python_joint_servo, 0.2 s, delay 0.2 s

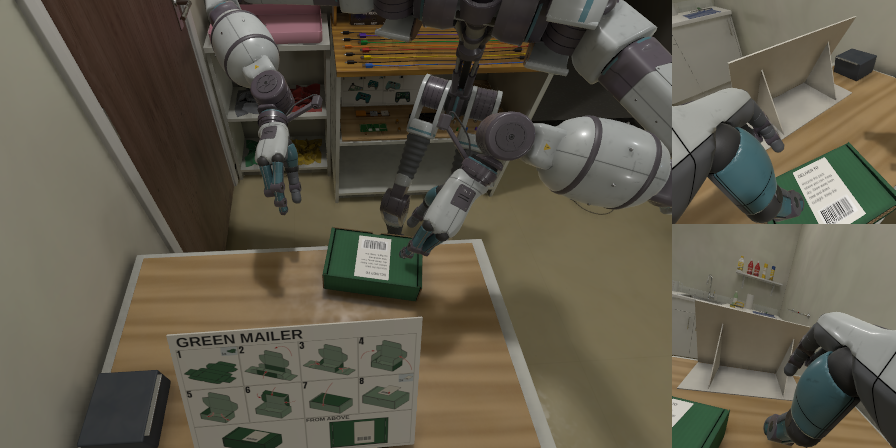R joints 96 83 -85 134 5 -26 98, 639 -231 201, 43 45 -78, 84 11 53, 38, tips 21 18 153, 21 98 154, 9 54 93. L joints 100 51 -77 134 44 -75 99, 617 32 193, 5 -42 -91, -99 -11 0, 38, tips 21 -18 153, 21 -98 155, 9 -55 93. Torso joints 428. Base. Camera 1091 72 818, -56 -24 -79, -40 91 1
right.servo_j([1.674, 1.454, -1.492, 2.346, 0.086, -0.457, 1.705])
right.gripper.move(0.038)
right.move_thumb(0.021, 0.018, 0.153)
right.move_index(0.021, 0.098, 0.154)
right.move_middle(0.009, 0.054, 0.093)
left.servo_j([1.748, 0.882, -1.337, 2.342, 0.766, -1.312, 1.732])
left.gripper.move(0.038)
left.move_thumb(0.021, -0.018, 0.153)
left.move_index(0.021, -0.098, 0.155)
left.move_middle(0.009, -0.055, 0.093)
torso.move(0.428)
base.move(0.000, 0.000, 0.000)

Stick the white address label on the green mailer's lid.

right.servo_j([1.677, 1.453, -1.492, 2.344, 0.091, -0.457, 1.701])
right.move_index(0.021, 0.099, 0.154)
left.servo_j([1.779, 1.052, -1.305, 2.414, 0.872, -1.252, 1.664])
left.gripper.move(0.039)
torso.move(0.427)
